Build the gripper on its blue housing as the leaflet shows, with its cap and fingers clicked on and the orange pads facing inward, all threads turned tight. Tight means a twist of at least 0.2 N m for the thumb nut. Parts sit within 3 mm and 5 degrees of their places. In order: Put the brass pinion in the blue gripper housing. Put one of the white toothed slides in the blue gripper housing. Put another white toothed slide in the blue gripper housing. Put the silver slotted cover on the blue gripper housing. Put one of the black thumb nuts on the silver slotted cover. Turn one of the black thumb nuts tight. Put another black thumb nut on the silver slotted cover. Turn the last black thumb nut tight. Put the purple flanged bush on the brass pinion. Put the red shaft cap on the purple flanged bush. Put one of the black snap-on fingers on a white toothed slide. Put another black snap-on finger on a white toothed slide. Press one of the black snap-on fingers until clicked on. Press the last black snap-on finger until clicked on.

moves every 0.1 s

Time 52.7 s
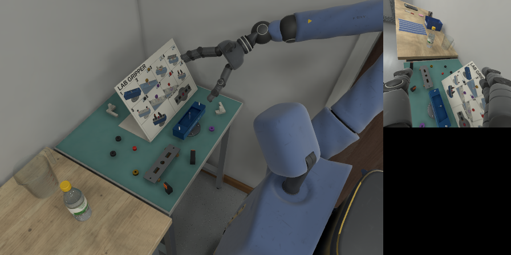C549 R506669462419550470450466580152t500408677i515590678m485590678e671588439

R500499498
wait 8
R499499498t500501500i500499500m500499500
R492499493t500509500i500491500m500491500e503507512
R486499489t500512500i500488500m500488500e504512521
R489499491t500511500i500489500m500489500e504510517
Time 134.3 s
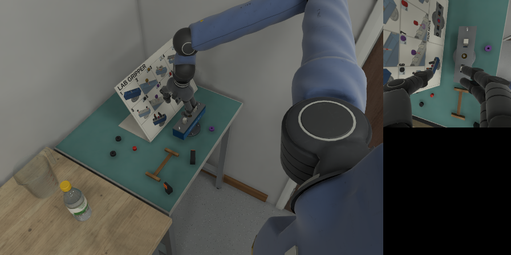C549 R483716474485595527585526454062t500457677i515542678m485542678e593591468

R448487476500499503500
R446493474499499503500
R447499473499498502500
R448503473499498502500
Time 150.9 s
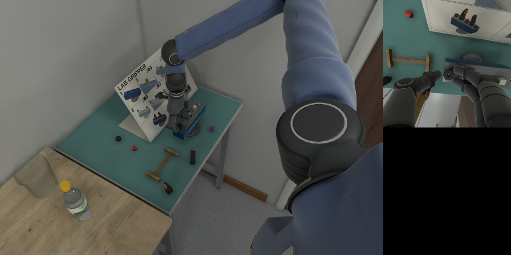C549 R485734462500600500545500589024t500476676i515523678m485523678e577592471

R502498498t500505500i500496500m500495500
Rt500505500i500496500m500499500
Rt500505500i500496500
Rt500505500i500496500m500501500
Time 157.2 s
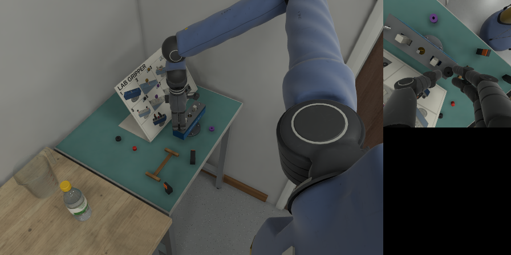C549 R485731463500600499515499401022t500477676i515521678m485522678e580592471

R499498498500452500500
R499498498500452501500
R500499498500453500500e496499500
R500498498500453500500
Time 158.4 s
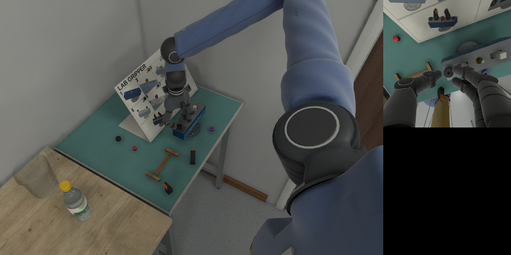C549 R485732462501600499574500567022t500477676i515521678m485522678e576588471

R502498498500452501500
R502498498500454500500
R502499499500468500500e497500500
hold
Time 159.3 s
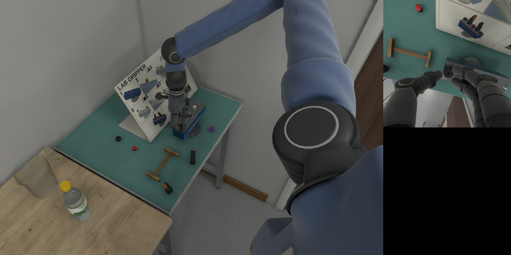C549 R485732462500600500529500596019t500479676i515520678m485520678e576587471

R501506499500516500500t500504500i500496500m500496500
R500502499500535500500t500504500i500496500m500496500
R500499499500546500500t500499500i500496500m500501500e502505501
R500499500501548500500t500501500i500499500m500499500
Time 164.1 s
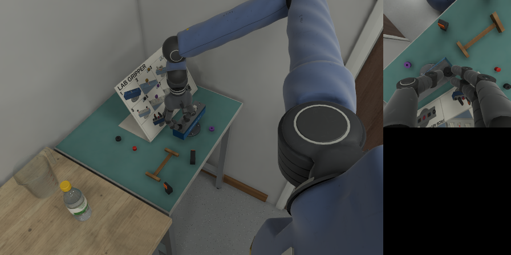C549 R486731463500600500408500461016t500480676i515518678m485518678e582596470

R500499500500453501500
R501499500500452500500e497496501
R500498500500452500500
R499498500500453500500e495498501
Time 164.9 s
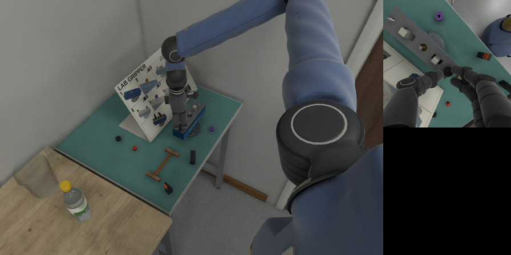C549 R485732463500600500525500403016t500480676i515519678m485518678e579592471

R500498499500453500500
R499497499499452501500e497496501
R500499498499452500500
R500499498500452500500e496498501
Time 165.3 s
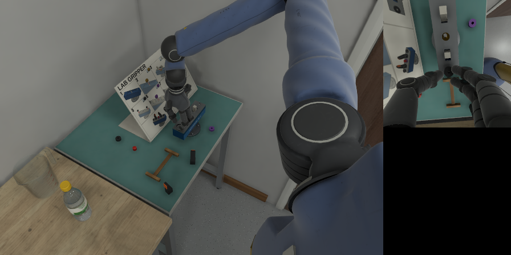C549 R485731463500600499577499437016t500480676i515519678m485518678e578591471

R501500497500452500500
R500498498500453501500
R500498498500453501500e497498500
R502498497500452500500
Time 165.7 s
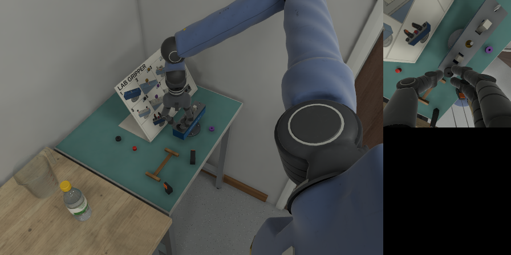C549 R485732462500600500599500512016t500480676i515519678m485518678e577590471

R501498497500452500500
R502498498500452500500e497498500
R501499498500453500500
R502498498499453501500
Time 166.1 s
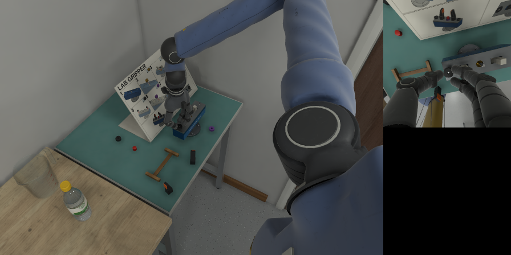C549 R485732462500600500574500568016t500480676i515519678m485518678e577588471

R502498498499452500500e500497501
R502498498500461500500
R501499498500479500500
R502500499
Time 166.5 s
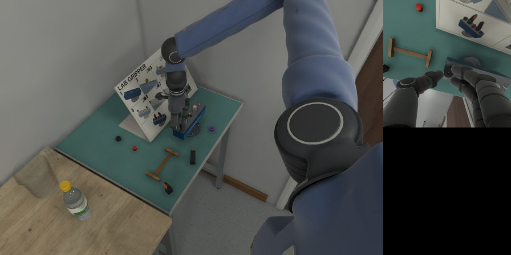C549 R485732462501600499528501596016t500480676i515519678m485518678e576587471

hold
hold
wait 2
R502498499
hold
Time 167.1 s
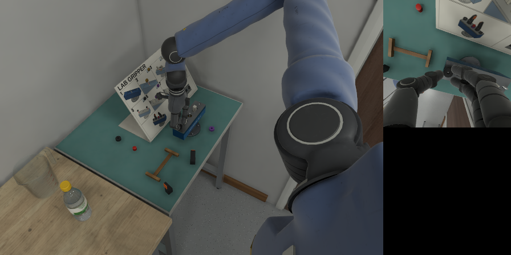C549 R485731462500600499529501596016t500480676i515519678m485518678e576587471

hold
R501498498
hold
R501499499t500503500i500496500m500497500
R501503499t500505500i500495500m500495500
R501507499500502500500i500495500
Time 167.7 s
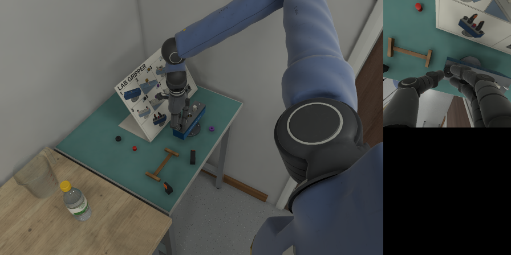C549 R485733462501600499529501596009t500483676i515515678m485516678e576587471

R500505499500518500500t500505500i500495500m500495500
R500501499501536501500t500499500i500498500m500499500
R500502499501546501500t500502499i500498499m500498499e499507500
R500502499500549500500t500504498i500497499m500496498
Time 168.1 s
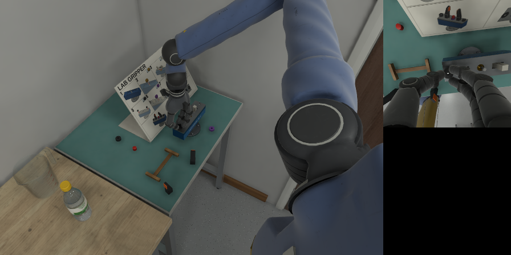C549 R485733462500600500573500569007t500484676i515513678m485515678e576588471

R500501499499550500500t500505498i500498499
R500501500500549500500i500497499e499505501
R500501499500548500500t500505499i500496499
R500501499500549500500t500506498m500495498
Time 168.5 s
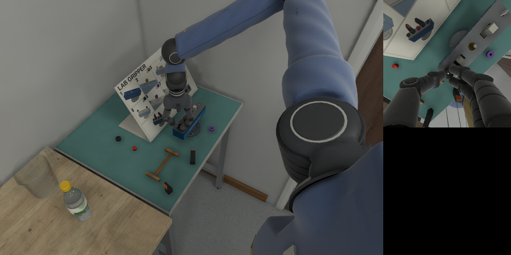C549 R485733463500600499600500504005t500486676i515513678m485515678e577590471

R501501499500549500500i500495498m500494498e499507500
R501501499500549500500t500506498
R501501499500549500500i500495498m500494498
R501501499500549500500t500505498e499505500
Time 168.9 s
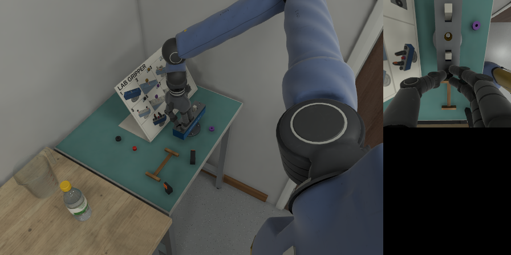C549 R485733463500600499578499437004t500487676i515513678m485515678e578591471

R501501499500549500500
R501501499501549500500
R501501499501548500500e500504501
R501501499500549500500
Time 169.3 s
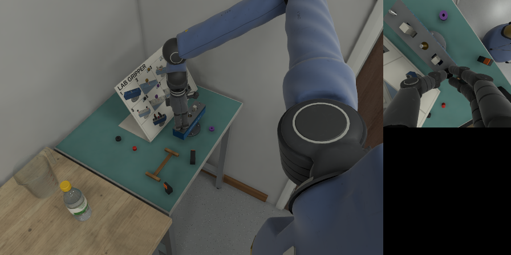C549 R486733463500600500517500402001t500490674i515512677m485514678e579592471

R501501500500550500500e500506500
R501501499500548500500
R501501499500548500500
R501501499500548500500e500504501
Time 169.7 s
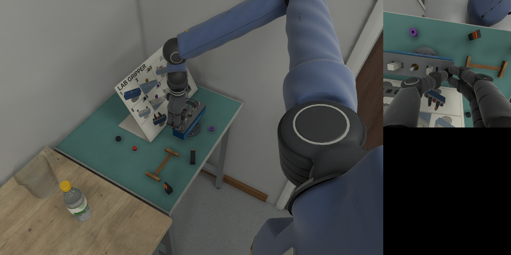C549 R486733463500600499456500410000t500490674i515512677m485513677e580594471

R501501499500549500500
R502501499500550500500
R502501498501549500500e502507499
R502501498501549500500
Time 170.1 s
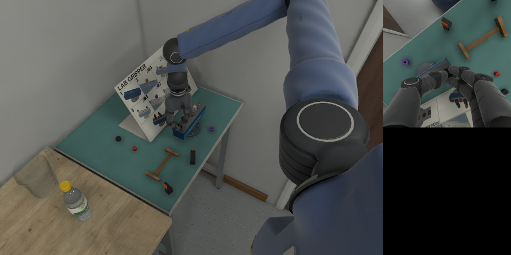C549 R486733462500600500405500470000t500490674i515512677m485512677e581595471

R502501498500548500500
R502501498500548500500e501505501
R501501498500548500500
R501501497500550500500
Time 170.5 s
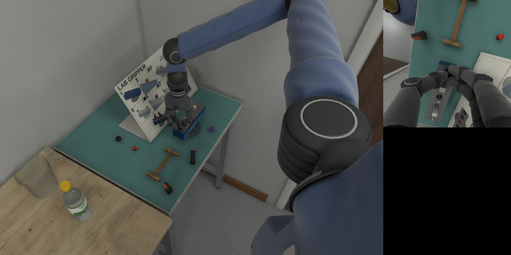C549 R486733462500600500408500540000t500490674i515512677m485512677e582597471

R501501497500550500500e500506499
R501501497500548500500
R501501497500548500500e501506501
R501501497500534500500
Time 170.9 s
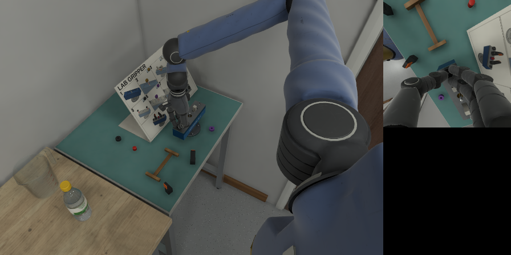C549 R486733462500600499454500589000t500491674i515513677m485512677e583599470

R501501498500515500500
hold
hold
R501496498
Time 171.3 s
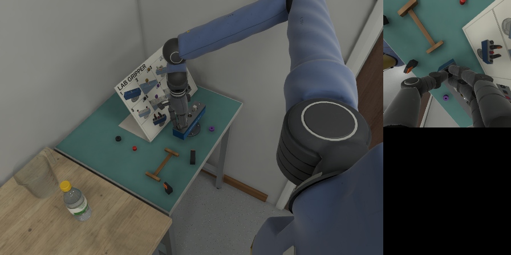C549 R486733462500600500461500592000t500491674i515513677m485512677e583600470

R501492498500496500500t500499500i500497499m500498499
R501491498500480500500t500494501i500502500m500503500
R502494498500462500500t500488503i500507501m500508501e501498501
R502498499500453500500t500488502i500510501m500509501e500499501
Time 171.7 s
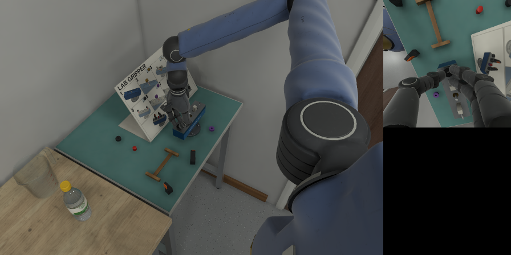C549 R486731462500600500429500571010t500483676i515516678m485516678e583599470

R501499500500452500500
R502499500500453500500
R501499500500452500500e499497501
R500498500500453500500
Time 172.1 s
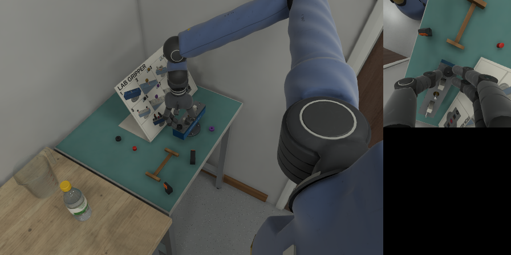C549 R486731462500600500400500507021t500477676i515521678m485520678e583597470

R500498500500452500500
R502499500500452500500e496498500
R501498500500453500500
R500498500500452500500
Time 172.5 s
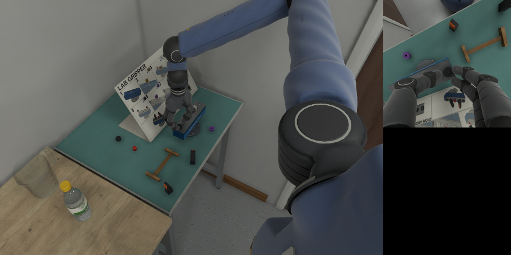C549 R486732463500600500415500448021t500477676i515521678m485521678e582595470

R499497500500452500500e494497501
R500499500500453500500
R500499500500452500500
R500499499500452500500e496497501
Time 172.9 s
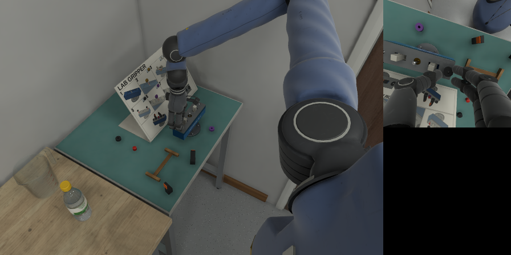C549 R486731463500600500479500402021t500477676i515521678m485521678e580593471

R499498499500452500500
R499498499500452500500e497497501
R501499498500452500500
R500498498500453500500e497500500
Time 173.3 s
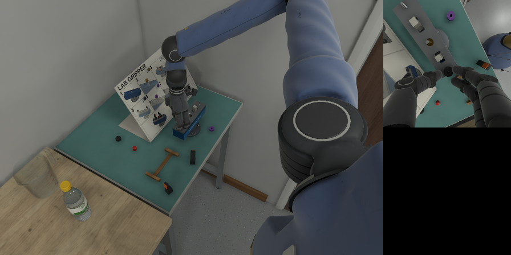C549 R485731463500600500548500413021t500477676i515521678m485521678e579592471

R500499498500452500500
R500499498499452500500
R500497498499452500500
R500498498500452501500e497498501
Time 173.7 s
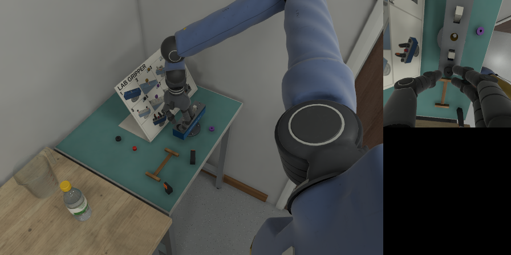C549 R485731463501600499594499466021t500477676i515521678m485521678e578590471

R501499498500452501500
R501499498500452501500e498498500
R502500497500452500500
R501498497500452500500
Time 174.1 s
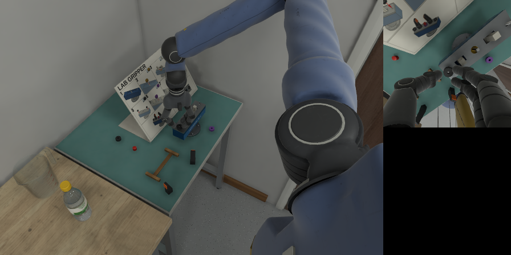C549 R485731462500600499593500536021t500477676i515521678m485521678e578589471

R501497498500452500500e496496500
R502498498500452500500
R502498498500452500500e499499501
R502498498500453500500
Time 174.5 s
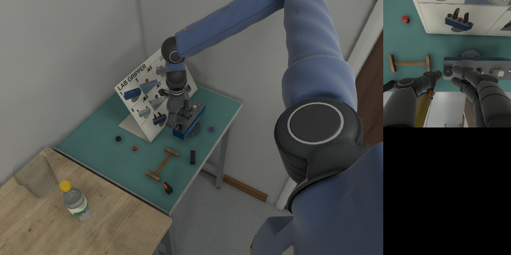C549 R485731462500600500547500588021t500477676i515521678m485521678e577588471

R501499498500468501500
R502500498500487500500
hold
R501498499
R501499499t500501500i500498500m500498500
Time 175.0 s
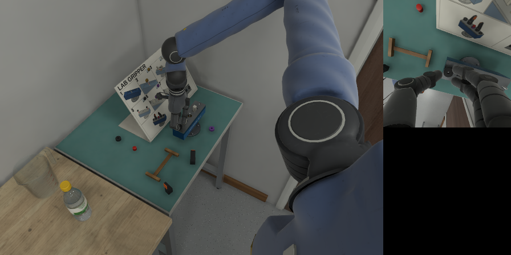C549 R485731462500600500528500596021t500477676i515521678m485521678e576587471

R501503499t500504500i500496500m500496500
R501508499500502500500
R501507499500516500500t500504500i500496500m500496500
R500502499500535500500t500504500i500496500m500496500
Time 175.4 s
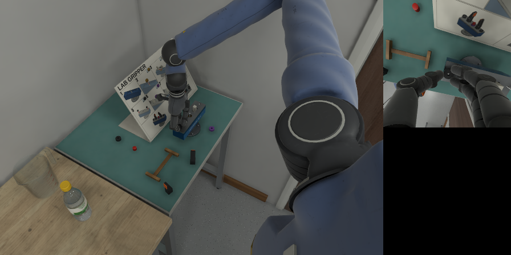C549 R485734462500600500537500593013t500481676i515517678m485517678e575587471

R500499500500546500500t500504500i500496500m500501500e499504500
R500499500500548500500t500501500i500500499m500499500
R501499500501548500500t500503499i500498499m500496499e502507501
R501499500501548500500t500503498m500495498
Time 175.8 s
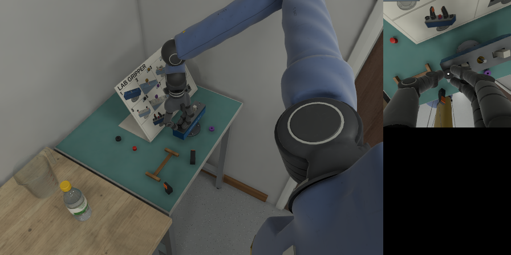C549 R485734462500600499583500556012t500482677i515516678m485518678e576589471

R500500500500551500500t500505498i500497499
R501501500500550500500m500496499e502506500
R501500500501548500500
R501500499501547500500i500498500
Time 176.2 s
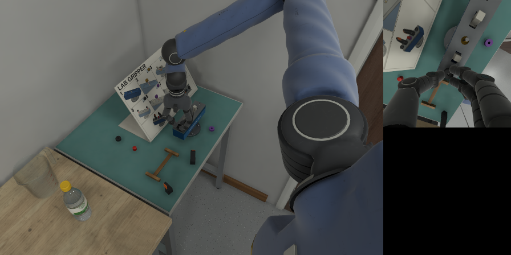C549 R485734463500600500597500478009t500484676i515514677m485516677e577590471

R501501499500547500500e499505500
R501500499500548500500
R501500499500548500500
R501501499500548500500e500504500
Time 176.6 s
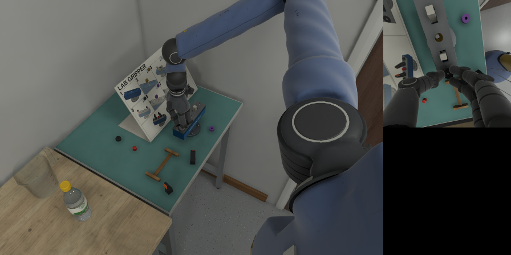C549 R485734463500600499559499419008t500484676i515514677m485516678e578591471

R501501499501548500500
R501500499501548500500e501506501
R501501499500547500500
R501501499500549500500
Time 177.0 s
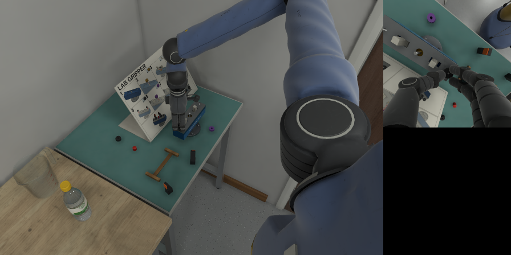C549 R486733463500600500502500400007t500485675i515514677m485515678e579593471

R502501499501549500500t500502499i500498499e501505500
R502501499501547500500t500503499i500497499m500497499
R502501499500548500500t500504499m500496499e501505500
R501501498500548500500t500505499i500496499
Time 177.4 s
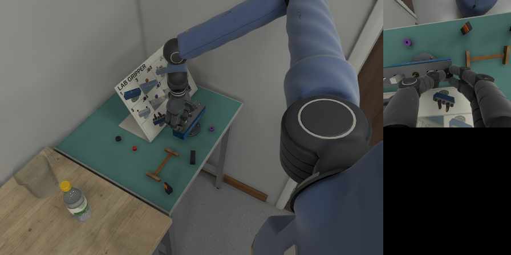C549 R486734463500600499428500430006t500485675i515514677m485514677e580594471

R501501498500548500500e500505500
R501501498500548500500m500496499
R501501498500547500500e501506500
R501501498500548500500
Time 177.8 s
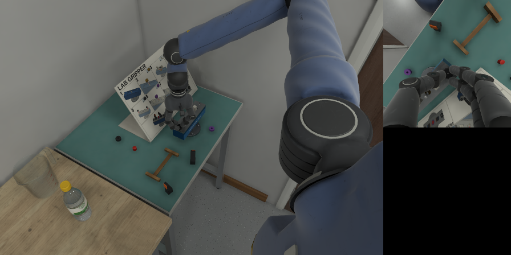C549 R486734462500600499400500494005t500486675i515513677m485514677e581596471

R501501498500548500500e500506500
R501501498500548499500
R501501498500548500500e499505500
R500501498501548500500
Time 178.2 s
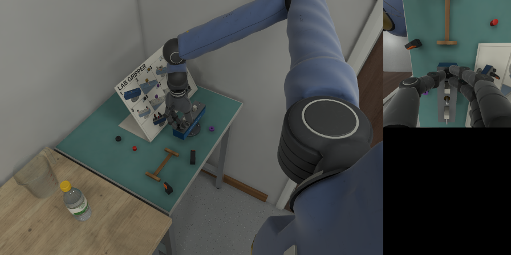C549 R486734462500600499416501554005t500486675i515513677m485514677e582598471

R500501498500548500500e499506500
R500501498500536500500
R501501498500517500500
hold
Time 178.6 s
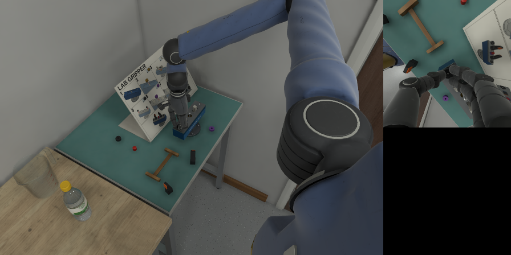C549 R486734462500600499461501592005t500486675i515514677m485514677e582599470

hold
R501495498
R501490498500496500500t500500499i500499499m500499499
R501491499500479500500t500493501i500504500m500503500
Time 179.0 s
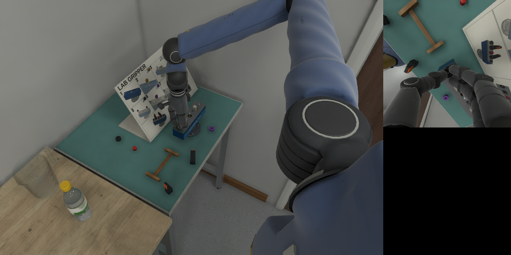C549 R486732462500600499459501591001t500489674i515513677m485514677e583599470

R502494499500462500500t500489502i500508501m500507501e499497501
R502497499500453500500t500491502e498498501
R502498500500452500500i500505501m500505501
R501499501500453500500e497496501
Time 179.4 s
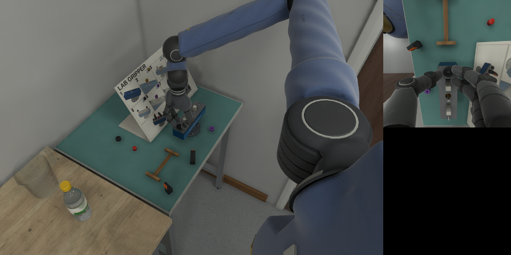C549 R486731462500600500413500550019t500478676i515520678m485520678e583597470

R501499500500452500500
R501499500500452500500
R501499500500452500500e498497501
R501498500500452500500
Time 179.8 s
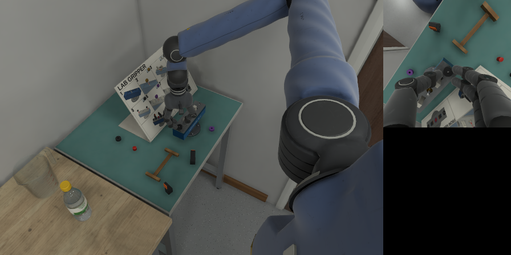C549 R486731463500600500402500481020t500478677i515521678m485521678e582596470

R500498500499452500500
R500499500500453500500e496497501
R500499500500453500500
R500498499500452500500e497497501
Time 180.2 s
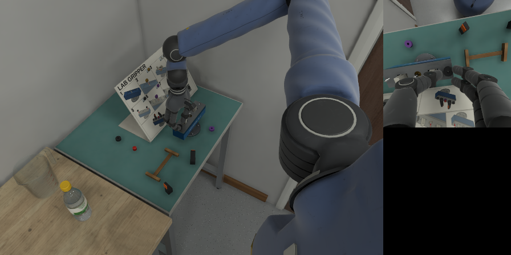C549 R486731463500600500438500421020t500478677i515521678m485521678e581594471

R500499499500451500500
R500498499500452501500e497498500
R500499499500452500500
R500498499500452500500e496498501
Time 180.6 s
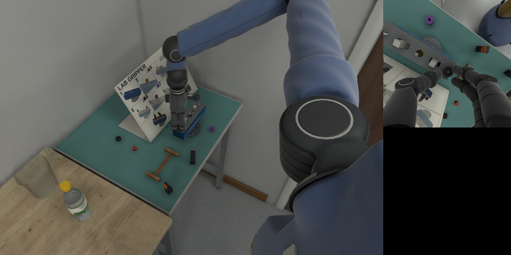C549 R486732463500600500506500400020t500478677i515521678m485521678e580592471

R499498499500452500500
R499499498500453500500e496498500
R500499497500453500500
R500497498500452500500
